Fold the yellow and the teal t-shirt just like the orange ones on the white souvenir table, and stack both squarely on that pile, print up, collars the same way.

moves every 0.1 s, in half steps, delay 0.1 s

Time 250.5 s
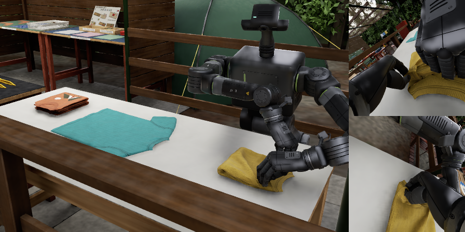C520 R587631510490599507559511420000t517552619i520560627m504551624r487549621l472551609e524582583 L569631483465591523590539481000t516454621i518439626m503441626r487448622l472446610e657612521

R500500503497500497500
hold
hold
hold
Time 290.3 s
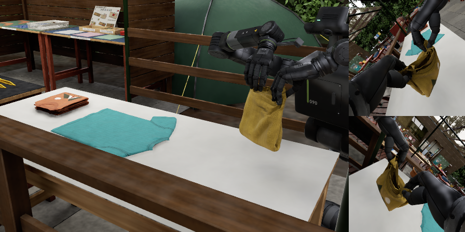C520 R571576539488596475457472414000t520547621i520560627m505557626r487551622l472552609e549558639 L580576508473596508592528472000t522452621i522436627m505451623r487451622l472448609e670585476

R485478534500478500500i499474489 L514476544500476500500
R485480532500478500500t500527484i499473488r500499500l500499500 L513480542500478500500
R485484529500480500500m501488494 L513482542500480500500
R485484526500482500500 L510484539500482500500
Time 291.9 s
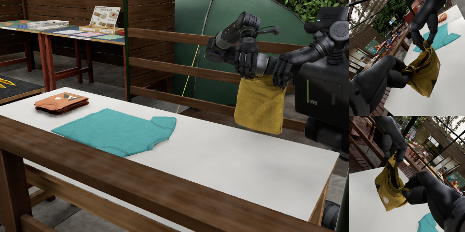C520 R565569551496596472484472405000t521547621i521561627m503556626r487550622l472551609e547566653 L585569524472596500596528501000t522452621i522436627m505451623r487451622l472448609e666575478

hold
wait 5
B500499500
B501496501
L501498502 B501491502
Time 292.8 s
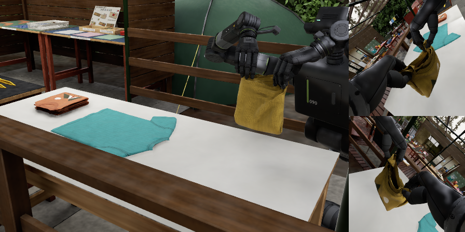C520 R565569551496596472484472405000t521547621i521561627m503556626r487550622l472551609e547566653 L585568524472596500596528501000t522452621i522436627m505451623r487451622l472448609e666575478

B502486502
B502482503
B503478503
B503474504
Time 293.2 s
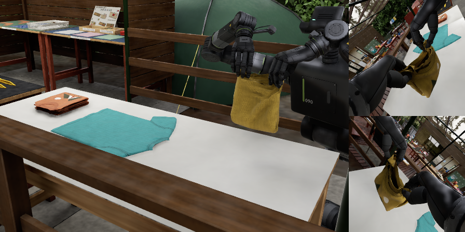C520 R561569554496596472485472405000t521547621i521561627m503556626r487550622l472551609e544566656 L581569528472596499596528501000t522452621i522436627m505451623r487451622l472448609e663575482

B504470505
B505466506
B505462506
B506458507
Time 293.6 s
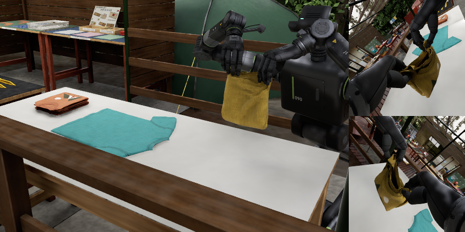C520 R552569563497596472487472405000t521547621i521561627m503556626r487550622l472551609e531566665 L572569537472596499596528503000t522452621i522436627m505451623r487451622l472448609e654575493

B506454508
B507451508
B507448509
B508444510
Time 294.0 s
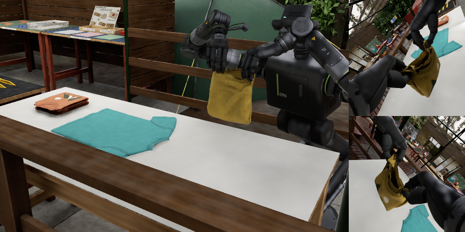C520 R540569573497596472489472405000t521547621i521561627m503556626r487550622l472551609e520566673 L561568547472596498596528505000t522452621i522436627m505451623r487451622l472448609e646575503

B508442510
B509439510
B509436510
B509434511
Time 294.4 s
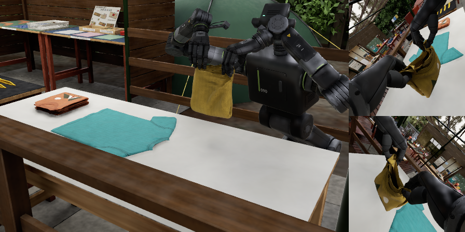C520 R524569587498596472491472404000t521547621i521561627m503556626r487550622l472551609e501566686 L546568561472596498596528508000t522452621i522436627m505451623r487451622l472448609e632575520

B509432511
B510430512
B510428512
B511425513
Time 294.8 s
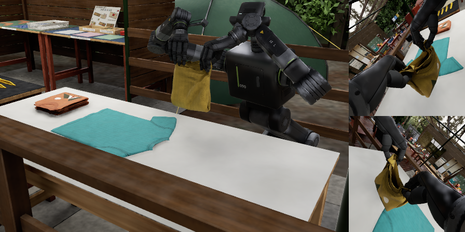C520 R505569602499596472495472404000t521547621i521561627m503556626r487550622l472551609e479566700 L527568578472596497595528511000t522452621i522436627m505451623r487451622l472448609e615575538

B511425513
B511424513
B511423513
B511422513
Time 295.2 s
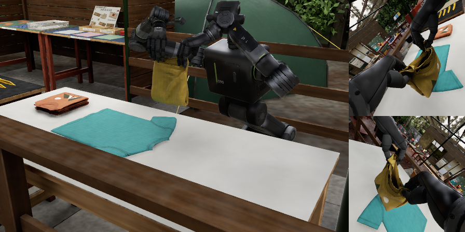C520 R483569618500596472498472404000t521547621i521561627m503556626r487550622l472551609e454566715 L506569594473596496595528514000t522452621i522436627m505451623r487451622l472448609e596575558

B511421513
B511422513
B511421513
B511422513
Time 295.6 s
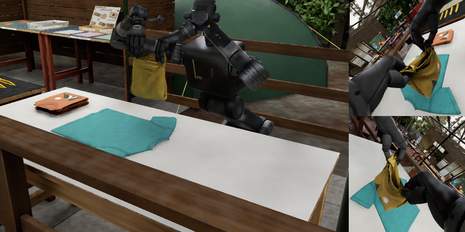C520 R459569634501596472502472404000t521547621i521561627m503556626r487550622l472551609e427566730 L483568611473596495594528518000t522452621i522436627m505451623r487451622l472448609e575575578

B511423513
B511424513
B511425513
B510427512
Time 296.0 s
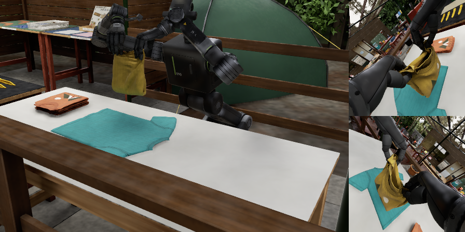C520 R435569649502596472505472404000t521548621i521561627m503556626r487550622l472551609e399566743 L461568627473596493594528522000t522452621i522436627m505451623r487451622l472448609e553575598

B510427512
B510430512
B510432511
B509434511
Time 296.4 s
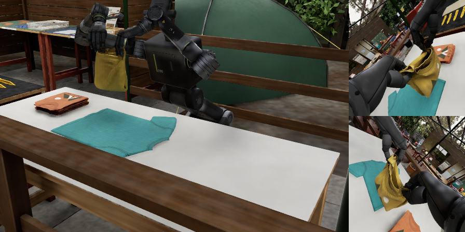C520 R413569662503596472509472404000t521548621i521561627m503556626r487550622l472551609e373566755 L439568641473596492593528525000t522452621i522436627m505451623r487451622l472448609e532575615

B509436511
B508439510
B508442510
B508444509
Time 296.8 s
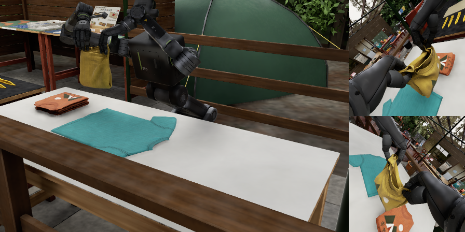C520 R393569672504596472512472405000t521548621i521561627m503555626r487550622l472551609e350566764 L419569652474596492592528528000t522452621i522436627m505451623r487451622l472448609e513575629

B508447509
B507451508
Rr500499500 B506454508
B505458507
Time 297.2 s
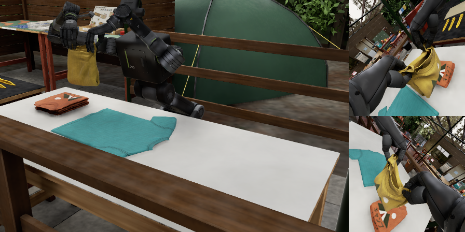C520 R376569681505596472514472405000t521548621i521561627m503555626r487550622l472551609e330566772 L403569661474596491591528530000t522452621i522436627m505451623r487451622l472448609e497575641

B505462506
B505467506
B504470505
B503474505
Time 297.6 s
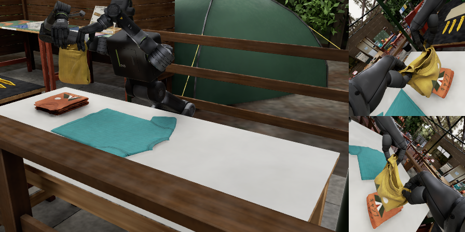C520 R364569686505596472516472405000t521548621i521561627m503555626r487549622l472551609e316566777 L391568667474596490591528532000t522452621i522436627m505451623r487451622l472448609e485575649

B503478503
B503482503
B502486502
B501491502
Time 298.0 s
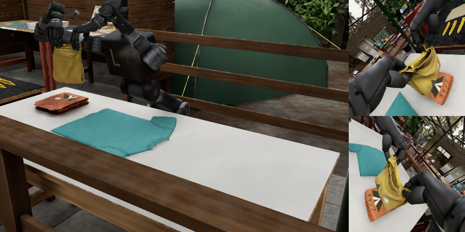C520 R357569689505596472517472405000t521548621i521561627m503555626r487549622l472551609e308566780 L385568671474596490590528532000t522452621i522436627m505451623r487451622l472448609e478575654

B500496501
hold
hold
hold
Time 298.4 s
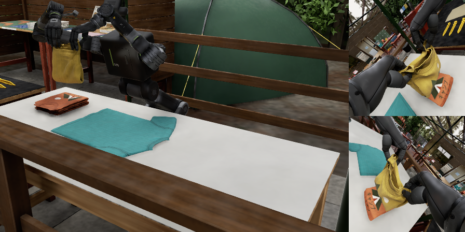C520 R356569690505596473517472405000t521548621i521561627m503555626r487549622l472551609e306566780 L384568671474596490590528533000t522452621i522436627m505451623r487451622l472448609e476575655

hold
hold
hold
hold
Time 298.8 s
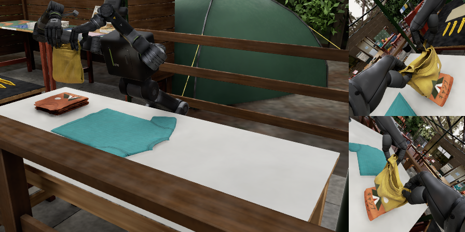C520 R356569690505596473517472405000t521548621i521561627m503555626r487549622l472551609e306566780 L384569671474596490590528533000t522452621i522436627m505451623r487451622l472448609e476575655

hold
hold
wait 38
R505504506 L507510505
R509512511501500502500 L511524509500500497500
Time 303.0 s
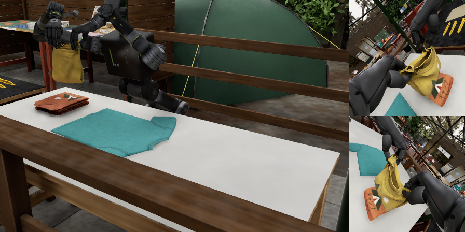C520 R356569690505596473517472405000t521548621i521561627m503555626r487549622l472551609e306566780 L384569671474596490590528533000t522452621i522436627m505451623r487451622l472448609e476575655

R511518509504500502500 L513532509
R509520508 L512534508502498496500
R508522506504498502500 L510534505502498496500
R505522506504498502500 L508536506503498495500
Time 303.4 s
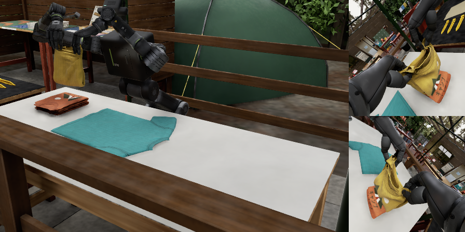C520 R358573691505597474517474405000t521548621i521561627m503555626r487549622l472551609e305567781 L386575673476597491591526533000t522452621i522436627m505451623r487451622l472448609e479579655

R505522503506500500500 L507532505503498495500
R504522502507500502500 L504532502503500495500
R503522500507500502500 L502530499502500493500
R499522496510500502500 L500528497502500493500
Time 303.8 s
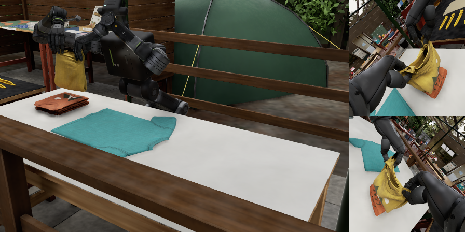C520 R359577692504597478518477404000t521548621i521561627m503555625r487549622l472551609e305568780 L387582673479598493591522534000t522452621i522436627m505451623r487451622l472448609e479581655

R494524490510500502500 L495524491502500490500
R488524484511500504500 L490522485504500489500
R485524476513500502500 L485520479505500488500
R482524470513500502500 L483520475505500488500
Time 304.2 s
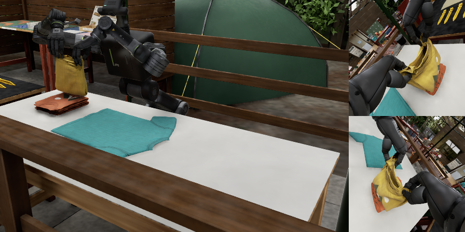C520 R357583690503599484518484403000t521548621i521561627m503555625r487549622l472551609e305569777 L386587671485599494593516535000t522452621i522436627m505451623r487451622l472448609e478583654

R481526469514500504500 L482522473504500486500
R481528469514500504500 L482524473504500486500
R480530467514500504500e512500468 L481526472504500486500
R479534463514500504500e512502468 L480528467505498488500
